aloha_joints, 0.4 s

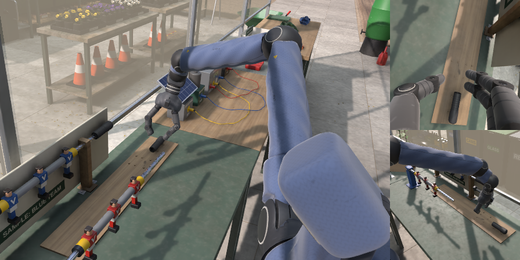R joints 4 124 -43 81 -39 57 97, 465 -947 974, 22 30 -93, 97 -13 19, 44, tips 0 -34 177, 15 33 178, -15 32 178. Torso joints 562. Base. Camera 309 392 1739, 0 -88 -48, -99 -6 10
[0.069, 2.158, -0.759, 1.421, -0.688, 0.992, 1.700, 0.29, 0.000, -0.034, 0.177, 0.015, 0.033, 0.178, -0.015, 0.032, 0.178, 0.562, 0.000, 0.000, 0.000]

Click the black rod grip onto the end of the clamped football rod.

[-0.162, 2.106, -0.573, 1.265, -0.877, 0.855, 1.658, 0.29, 0.000, -0.034, 0.177, 0.015, 0.033, 0.178, -0.015, 0.033, 0.178, 0.564, 0.000, 0.000, 0.000]
